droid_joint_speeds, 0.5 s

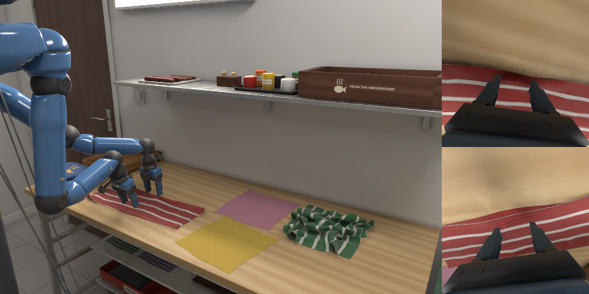R joints -12 -17 119 -3 -84 13, 387 -164 42, 30 1 -95, 3 100 1, 60. L joints -43 40 43 -5 -79 -138, 529 -172 39, 12 1 -99, -2 -100 -1, 61. Torso joints 742. Base. Camera -571 -1250 724, 80 52 -30, 54 -84 -2

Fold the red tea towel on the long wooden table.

[0.00, -0.01, -0.14, 0.00, 0.15, 0.01, 0.37, 0.01, 0.06, -0.26, 0.01, 0.21, 0.01, 0.35, 0.000, 0.000, 0.000, 0.000]
